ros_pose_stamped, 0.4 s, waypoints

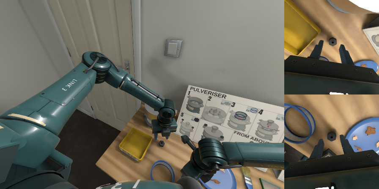R 311 -94 48, 2 3 -100, 82 -58 -1, 48. L 416 50 67, 0 0 -100, 45 -89 0, 48. Base. Camera 110 33 563, 74 30 -60, 38 -92 0
right_pose: {position: {x: 0.3112, y: -0.0942, z: 0.0478}, orientation: {x: -0.887, y: -0.461, z: -0.015, w: 0.011}}
right_gripper: {position: 0.0482}
left_pose: {position: {x: 0.4157, y: 0.0501, z: 0.0666}, orientation: {x: 0.972, y: 0.233, z: 0.001, w: 0.002}}
left_gripper: {position: 0.0482}
base: {forward: 0.0000, left: 0.0000, turn_left: 0.000}

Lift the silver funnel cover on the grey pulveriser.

right_pose: {position: {x: 0.3243, y: -0.0830, z: 0.1082}, orientation: {x: -0.922, y: -0.386, z: -0.038, w: 0.021}}
left_pose: {position: {x: 0.4398, y: 0.0981, z: 0.1451}, orientation: {x: 0.997, y: 0.082, z: 0.002, w: 0.003}}
left_gripper: {position: 0.0852}
base: {forward: -0.0002, left: 0.0000, turn_left: 0.000}
